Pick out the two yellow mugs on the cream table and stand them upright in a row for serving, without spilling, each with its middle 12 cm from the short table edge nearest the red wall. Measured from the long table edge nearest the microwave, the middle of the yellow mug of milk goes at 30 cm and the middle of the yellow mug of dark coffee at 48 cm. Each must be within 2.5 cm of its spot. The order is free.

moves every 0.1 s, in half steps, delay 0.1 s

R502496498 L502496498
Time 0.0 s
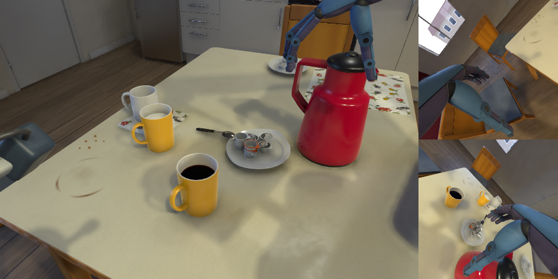C536 R556552371500600500410500544116t515473639i523611642m506611642r489611637e662555430 L448563269500600500590500456117t515527639i523389642m506389642r490388637e488569151

Re504492501
Re512474502
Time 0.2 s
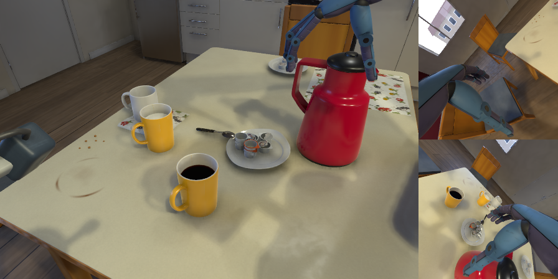C536 R556552371500600500410500544116t515473639i523611642m506611642r489611637e662555430 L448563269500600500590500456117t515527639i523389642m506389642r490388637e488568152

Re518464502
R501496496e516464502 L501498496
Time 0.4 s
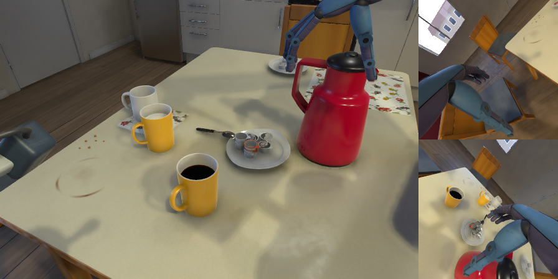C536 R556552371500600500410500544116t515473639i523611642m506611642r489611637e665550431 L448562269500600500590500456117t515527639i523389642m506389642r490388637e488568152

Re518462502
Re520466503 L500498498
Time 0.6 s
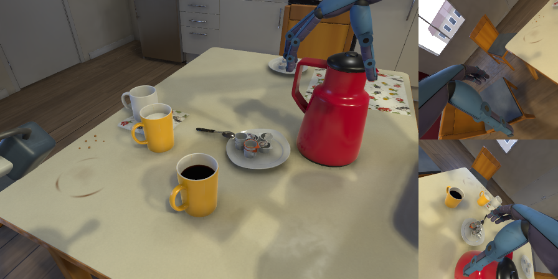C536 R556552370500600500410500544116t515473639i523611642m506611642r489611637e667546431 L448563269500600500590500456117t515527639i523389642m506389642r490388637e488569151

Re516466500
Re514470500
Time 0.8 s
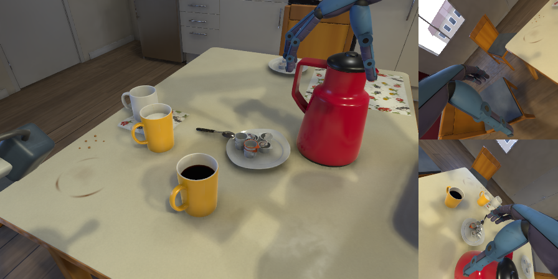C536 R556552371500600500410500544116t515473639i523611642m506611642r489611637e669542431 L448563269500600500590500456117t515527639i523389642m506389642r490388637e488569152

Re514472500
Re512474500
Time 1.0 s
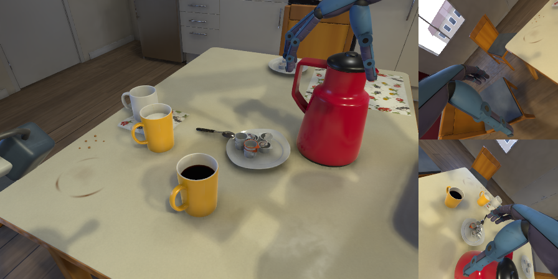C536 R556552371500600500410500544116t515473639i523611642m506611642r489611637e670539431 L448562269500600500590500456117t515527639i523389642m506389642r490388637e488568151

Re512474500
Re508468497
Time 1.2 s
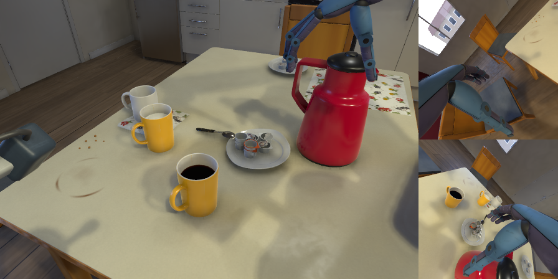C536 R556552371500600500410500544116t515473639i523611642m506611642r489611637e672536431 L448563269500600500590500456117t515527639i523389642m506389642r490388637e488568151

Re508470497
Re510474499
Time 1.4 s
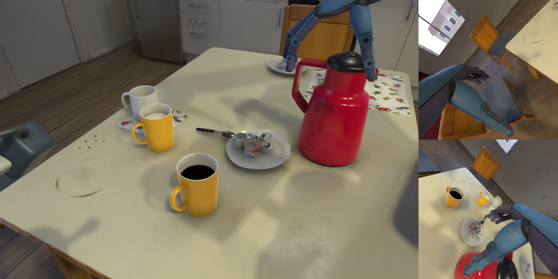C536 R556552371500600500410500544116t515473639i523611642m506611642r489611637e673532431 L448563269500600500590500456117t515527639i523389642m506389642r490388637e488569151

Re508474497 Le499504504
Re506478497
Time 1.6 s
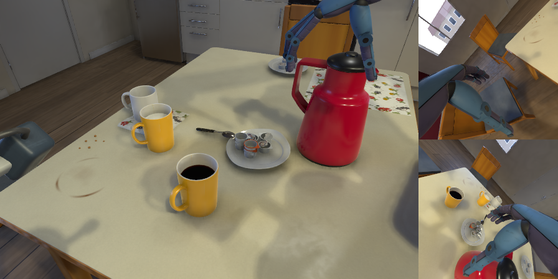C536 R556552371500600500410500544116t515473639i523611642m506611642r489612637e675529430 L448563269500600500590500456117t515527639i523389642m506389642r490388637e488569152

Re506476497
Re508474497
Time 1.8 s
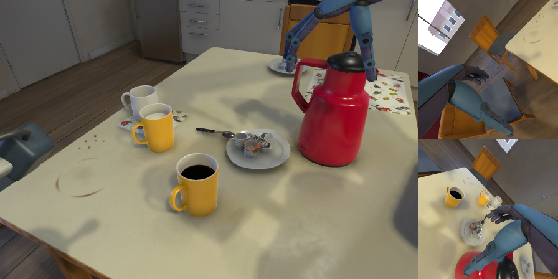C536 R556552371500600500410500544116t515473639i523611642m506611642r489611637e676527430 L448562269500600500590500456117t515527639i523389642m506389642r490388637e488568152

R502496498e507472495
Re507472495
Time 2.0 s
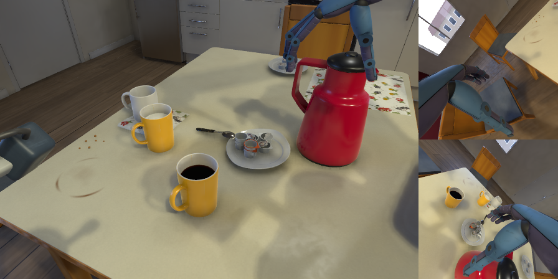C536 R556552371500600500410500544116t515473639i523611642m506611642r489611637e676525430 L448563269500600500590500456117t515527639i523389642m506389642r490388637e488569152

Re503474494
Re504478497
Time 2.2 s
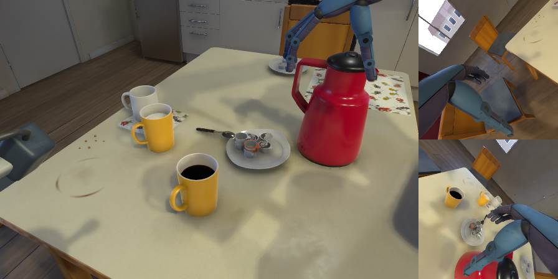C536 R556552371500600500410500544116t515473639i523611642m506611642r489611637e678521429 L448563269500600500590500456117t515527639i523389642m506389642r490388637e488569152

Re505474495
Re505474495
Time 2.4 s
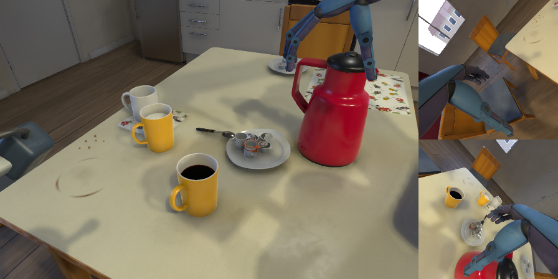C536 R556552371500600500410500544116t515473639i523611642m506611642r489612637e679518428 L448562269500600500590500456117t515527639i523389642m506389642r490388637e488569152

Re505474495
Re505472495
